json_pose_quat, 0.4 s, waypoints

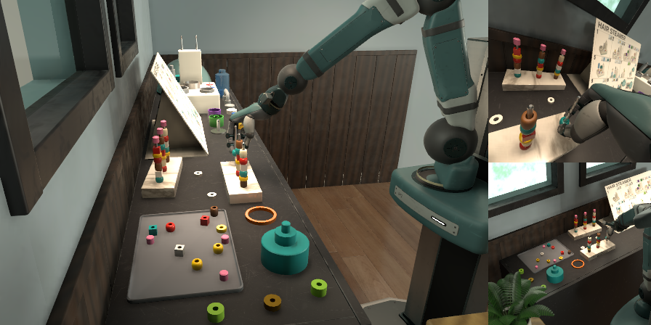R 519 -254 77, 29 19 -94, 55 -84 0, 5, tips 15 32 124, 16 61 125, 6 45 63. Base. Camera 802 690 454, -28 -88 -39, -95 31 0
{"arm": {"position": [0.519, -0.254, 0.077], "rotation": [0.050, -0.944, -0.281, -0.167], "gripper": 0.005, "thumb": [0.015, 0.032, 0.124], "index": [0.016, 0.061, 0.125], "middle": [0.006, 0.045, 0.063]}, "base": [0.000, 0.000, 0.000]}

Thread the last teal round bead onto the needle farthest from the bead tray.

{"arm": {"position": [0.519, -0.254, 0.073], "rotation": [0.050, -0.943, -0.282, -0.168], "gripper": 0.012, "thumb": [0.016, 0.028, 0.124], "index": [0.016, 0.066, 0.126]}}
